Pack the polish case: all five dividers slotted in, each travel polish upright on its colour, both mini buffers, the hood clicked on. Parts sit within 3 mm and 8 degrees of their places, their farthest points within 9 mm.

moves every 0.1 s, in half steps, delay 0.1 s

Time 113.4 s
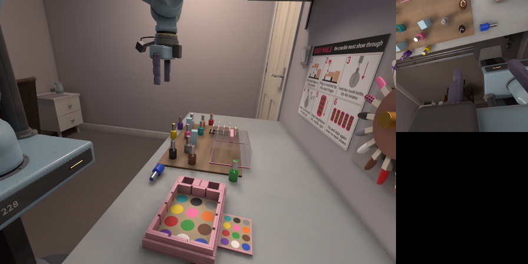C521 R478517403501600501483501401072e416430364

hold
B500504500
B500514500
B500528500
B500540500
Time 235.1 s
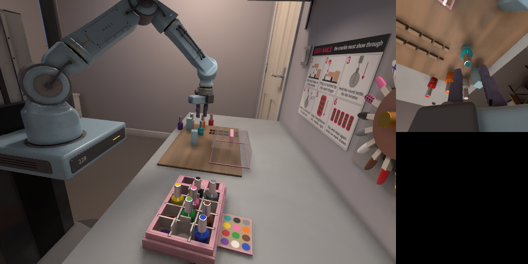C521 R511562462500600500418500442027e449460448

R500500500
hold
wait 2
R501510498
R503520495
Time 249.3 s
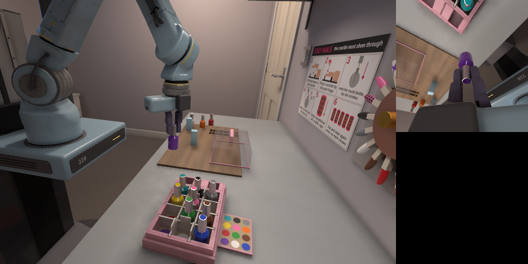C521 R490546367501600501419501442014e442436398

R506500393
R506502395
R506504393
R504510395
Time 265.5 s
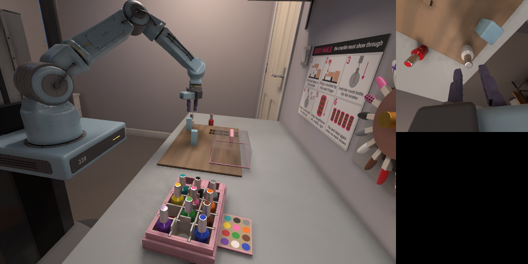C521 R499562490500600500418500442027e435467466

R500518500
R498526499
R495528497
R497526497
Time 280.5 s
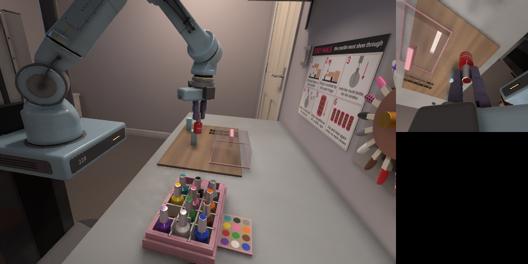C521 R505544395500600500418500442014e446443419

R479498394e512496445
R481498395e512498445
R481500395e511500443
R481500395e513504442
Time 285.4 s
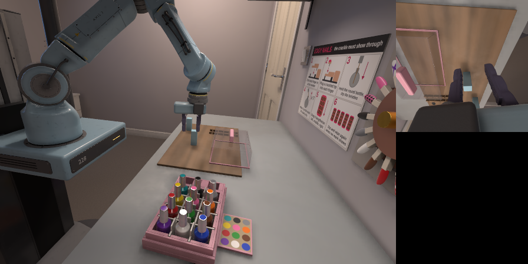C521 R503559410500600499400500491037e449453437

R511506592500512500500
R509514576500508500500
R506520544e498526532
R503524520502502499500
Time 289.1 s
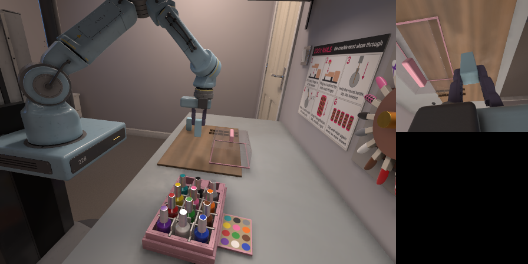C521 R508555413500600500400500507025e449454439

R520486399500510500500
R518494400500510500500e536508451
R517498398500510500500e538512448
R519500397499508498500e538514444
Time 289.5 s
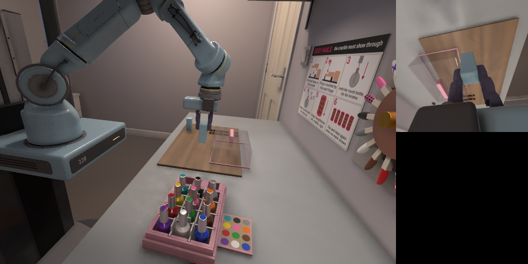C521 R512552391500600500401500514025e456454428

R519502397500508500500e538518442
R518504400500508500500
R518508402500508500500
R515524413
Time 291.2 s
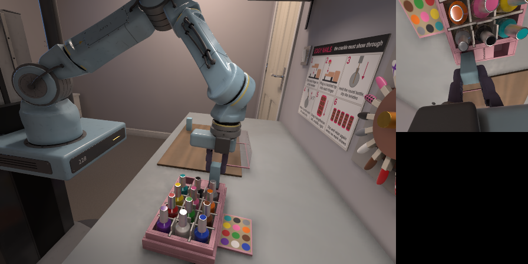C521 R519565352500600499403500523025e474468403

R502530499
R500520500500502500507
hold
R500504500500500500500
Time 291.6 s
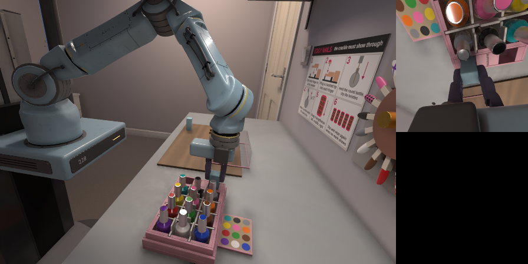C521 R519571352500600499403500523027e476471402

hold
hold
hold
R502486499
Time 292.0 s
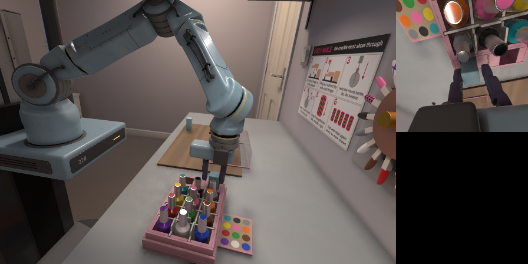C521 R519571352500600499403500523032e476472402

R504470501
R502452514
R496446530
R490458561e471468552
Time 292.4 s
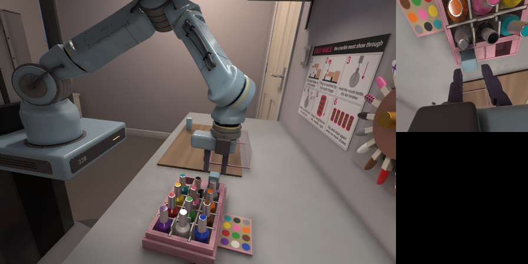C521 R520564354500600499403500523032e474468404

R485480587500498500505
R481494605
R479496605
R480500607500498500500
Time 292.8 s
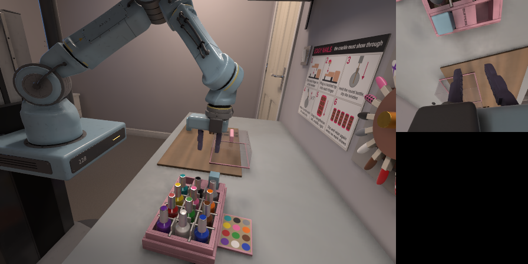C521 R516559374500600500403500522037e467462416

R480500609
R480500609500498500500
R480500609
R480500609500496500500
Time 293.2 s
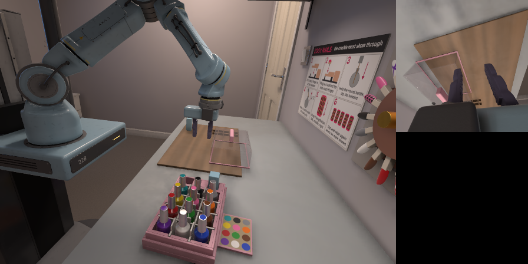C521 R512559398500600499402501521037e459459431

R480500609e456502566
R480500609e456506564
R480500609500498500500e456506560
R482500609500496500500e457506555
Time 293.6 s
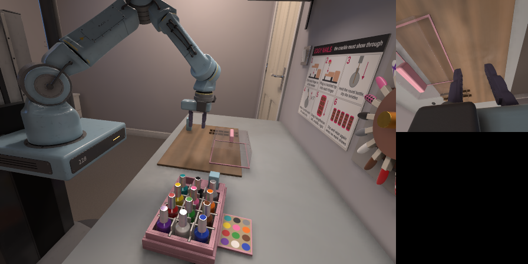C521 R507559422500600499402500519037e449459446

R482502609e458510551
R480502609502498499500e458512549
R480500607502496499500e458514549
R480500609
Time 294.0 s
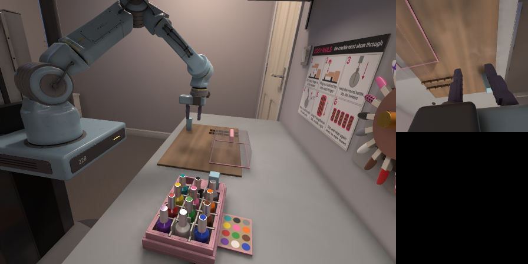C521 R503559446501600500401501517037e439461458

R482502607
R482506594
R486512578500498500500
R491522550
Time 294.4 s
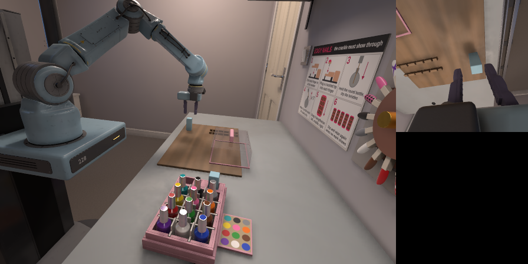C521 R499560468500600500401500516037e431465467

R496526524
R500518506
hold
hold
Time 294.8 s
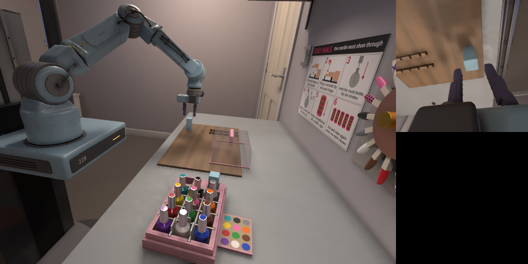C521 R498564473500600500401500515037e430469471

hold
hold
R501508502500502500500
R501516502
R499524502
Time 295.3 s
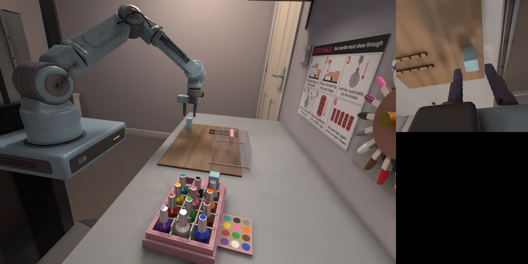C521 R499565473500600500401500516037e430469471

R496528501
R496528501
R496522501
hold
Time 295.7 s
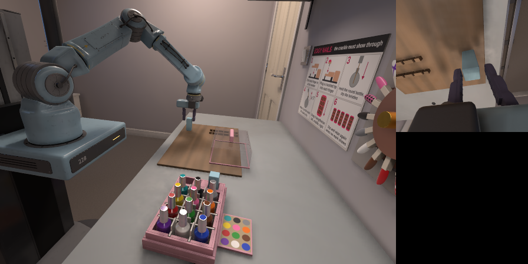C521 R498571473500600500401500516037e431472473

hold
R499500498
R499500498500500500486
R500500500
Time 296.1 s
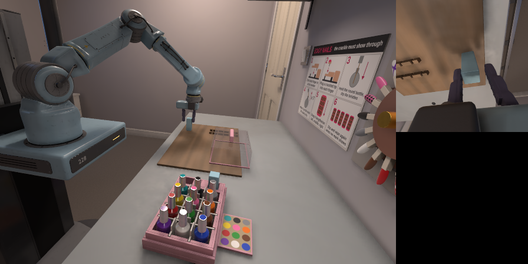C521 R498572473500600500401500516037e431473473

hold
hold
R500500500500500500496
hold
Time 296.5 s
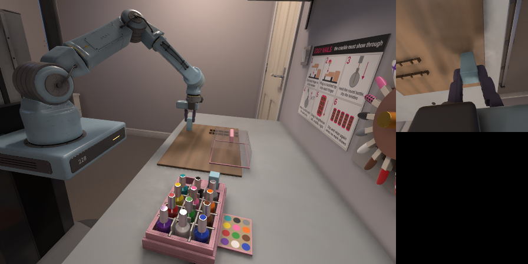C521 R498572473500600500401500516025e431473473

hold
hold
R499486498
R500470492
R501454465
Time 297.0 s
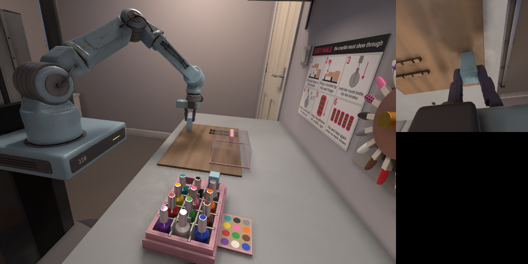C521 R498570473500600500401500516024e431472472

R503446437
R505450412500502500500
R505462397
R505474391501502502500e522464450
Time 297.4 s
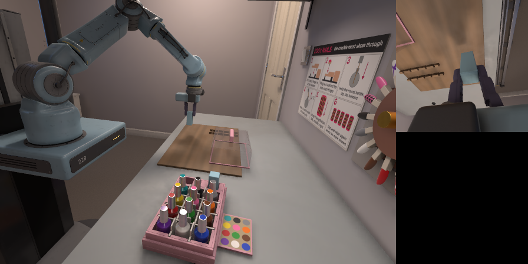C521 R498560458501600500401501517024e431463465

R504482389501502502500
R504490389500502500500
R506494386500502500500
R504498389500504500500
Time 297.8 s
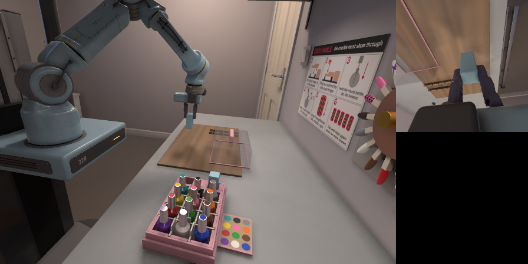C521 R499556433500600501402500518024e437455454

R504500389
R504500389
R506500386498502501500
R504500389e539500446
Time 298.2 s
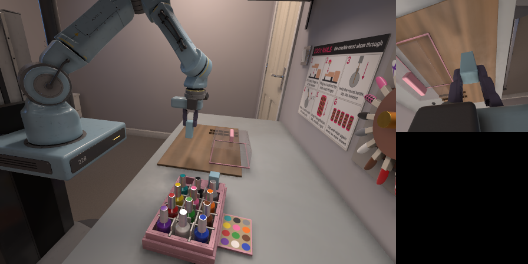C521 R500556408500600501402500520024e445452440

R505500391500502500500
R505500391500504500500
R506500388
R506500388500502500500
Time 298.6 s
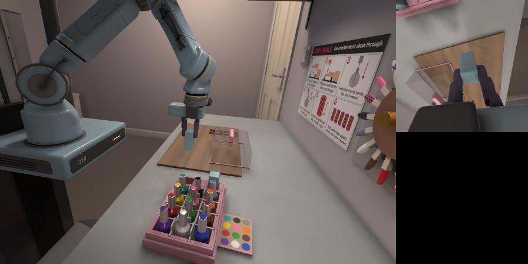C521 R501556384500600500402500522024e454452427

R505502391
R504506401
R502514418
R503522449500502500500
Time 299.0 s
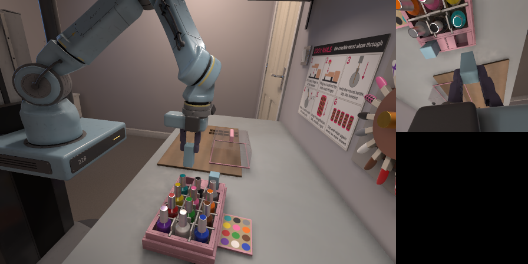C521 R502557361500600500403500522024e461454411

R502524477
R500516494
R499506498
hold
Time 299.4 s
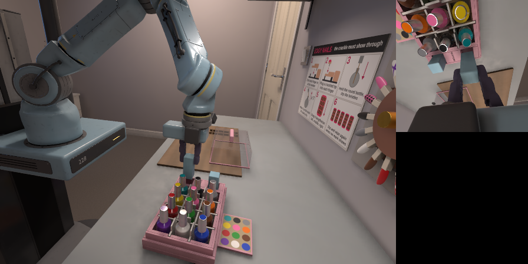C521 R503561356500600500403500523024e465457406

hold
R501506502498500501500
R501514502496500499500
R501518502
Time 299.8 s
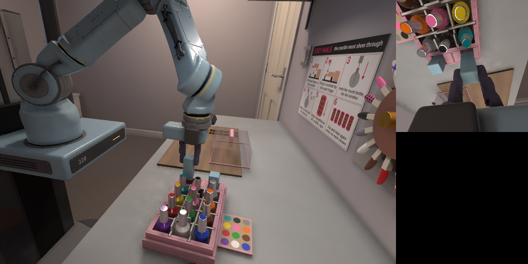C521 R503562356500600499403500523024e466457406

R501518502
R500524500e515518502
R500532500
R500530500
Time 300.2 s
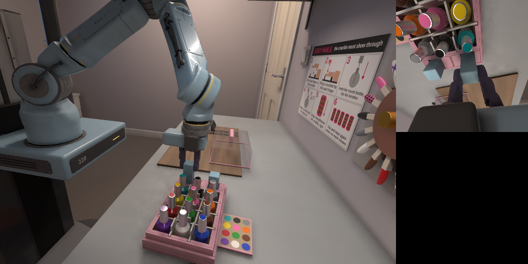C521 R503567356501600498403501523024e468460407

R500520500500500500510
R500510500500500500508
hold
hold
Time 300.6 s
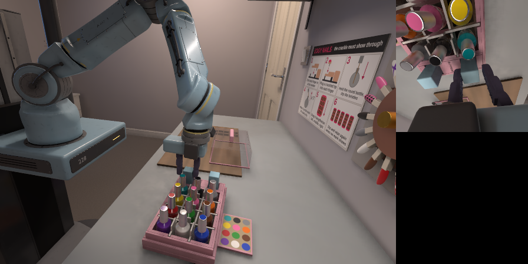C521 R503571356501600498403501523032e470463406

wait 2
R502488499
R506472500
R510450508
R514434521500500500496
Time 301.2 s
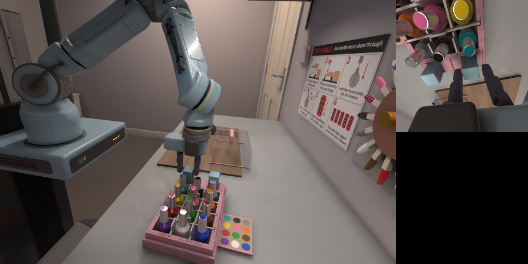C521 R503568356501600498403501523032e469462407

R527438546500498500500
R540454570
R550478584501498502500
R554494589500496500500
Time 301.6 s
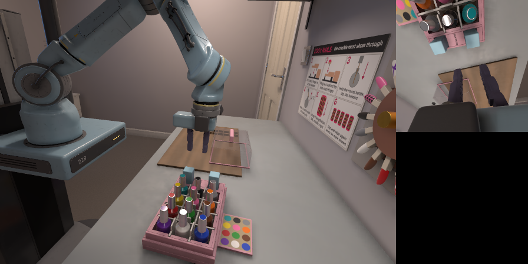C521 R509556366501600499402501522028e463456414

R557502592500496500500
R555500593502496499500
R554500591502496499500
R555500593502496499500
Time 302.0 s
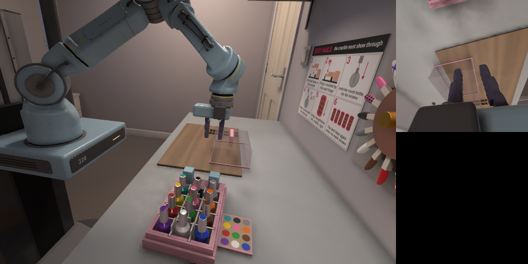C521 R521555386500600499402500520028e463461425

R555502593500496500500e506538546
R554502589500496500500
R550506584
R543508571502498499500
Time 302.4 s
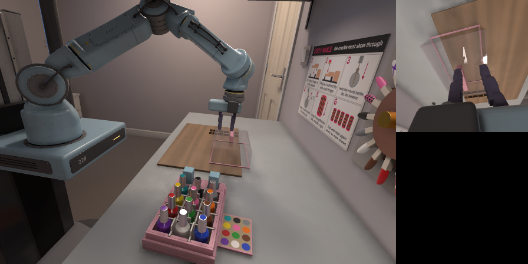C521 R533555406500600499401500517028e465469435

R527516546
R515520523
R507516509
hold
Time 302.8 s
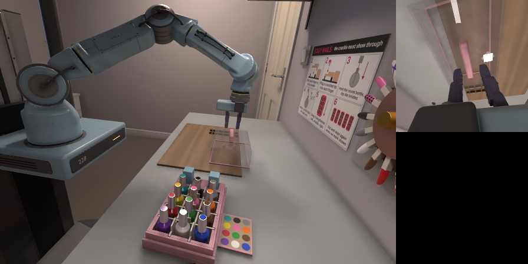C521 R539558417500600500401500516028e467475438

hold
hold
hold
R499506496
R496514495498498501500
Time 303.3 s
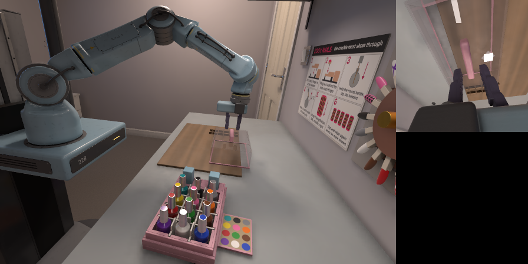C521 R540559417500600500401500516028e468476438

R495522495
R496526499
R496524501
R496518501
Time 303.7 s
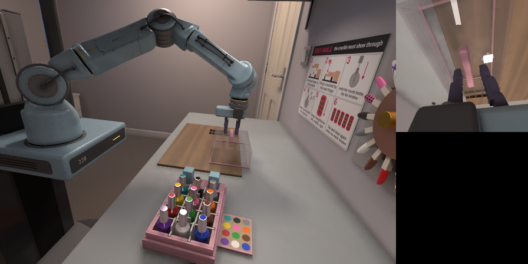C521 R539563416500600499401500515028e468477439

R496510501
hold
hold
R500500500499500498472
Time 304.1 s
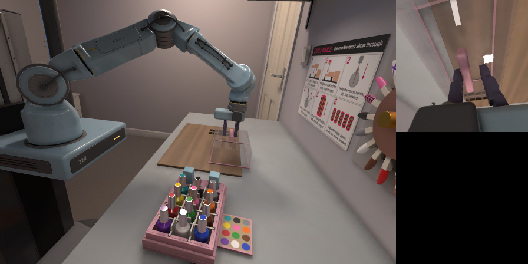C521 R538565416500600500401500515028e469478439

hold
hold
hold
hold
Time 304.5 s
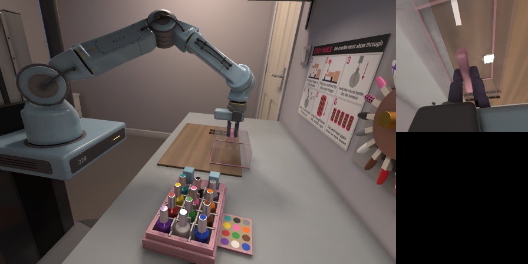C521 R538565416501600499401501515014e468478439

hold
R502486499
R499468496
R492446477
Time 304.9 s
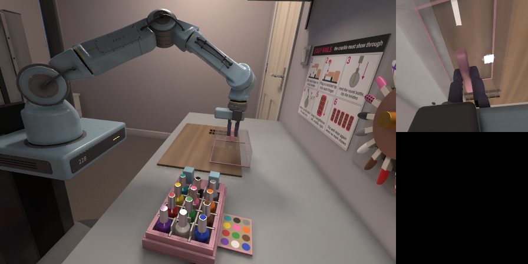C521 R538564416501600499401501515014e468477439

R482432457
R473430433502502501500
R466442416e484452463
R462456407500502500500e485458463
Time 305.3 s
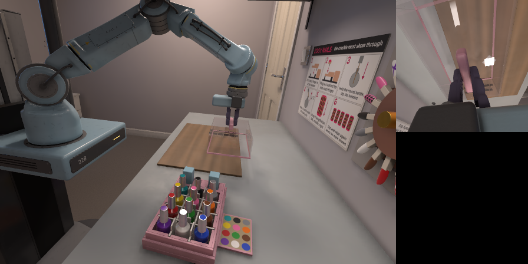C521 R534550405500600500401500516014e465468434

R459464405498504501500
R460470401
R460478401500504500500
R458484400500504500500
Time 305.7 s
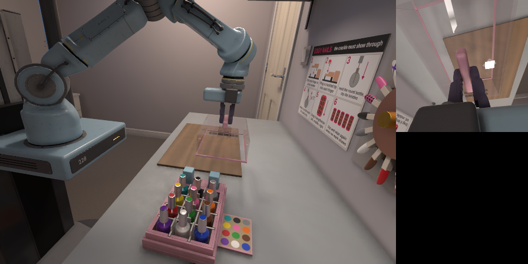C521 R525543384500600499402500518014e462459425

R458488400500504500500
R460492399500504500500
R460496399500504500500
R460498401
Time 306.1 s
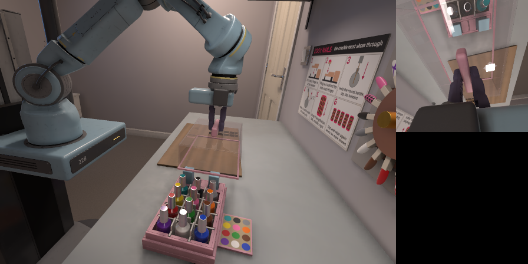C521 R516541362501600500402501521014e461454412

R460498399500504500500
R462502407e508502448
R465508420
R477516448
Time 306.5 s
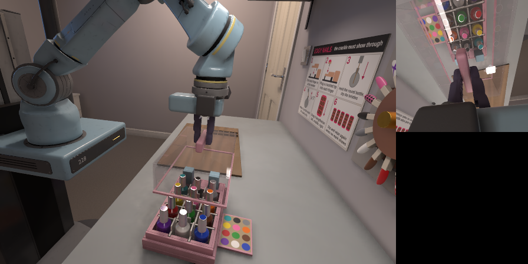C521 R507541341501600500403501522014e462453399

R488518472
R495512491
R499504498
hold
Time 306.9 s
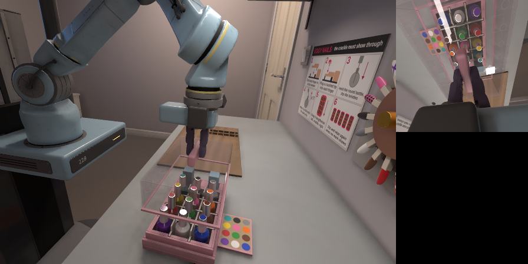C521 R505544335501600500403501523014e464454394

hold
R498510501498500501500
R498524499496502501500
R498542501
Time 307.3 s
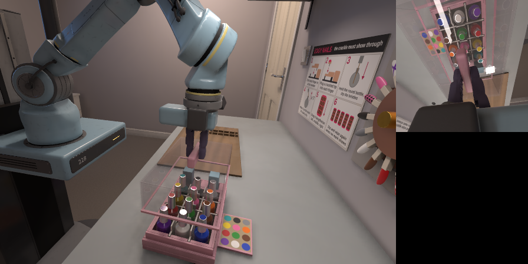C521 R505546335501600499403501523014e464455395

R500550500
R500544500
R500534500
R500524500
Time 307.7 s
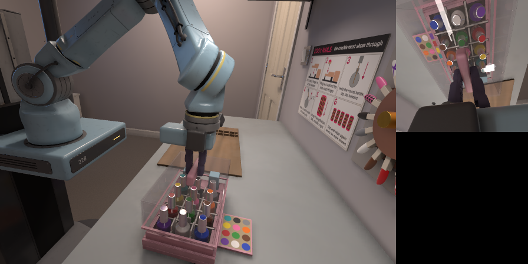C521 R505556335500600498403501523014e468459394

R500522500
R500520500
R500518500
hold
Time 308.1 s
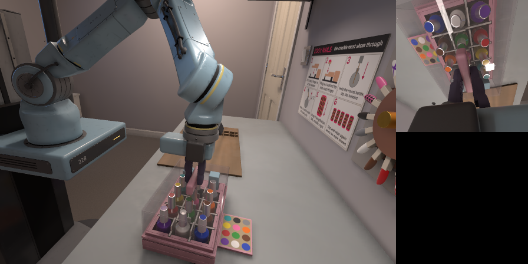C521 R505561335500600498403501523014e470462393

R501508502
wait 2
R501516502
R501524502
R501530502
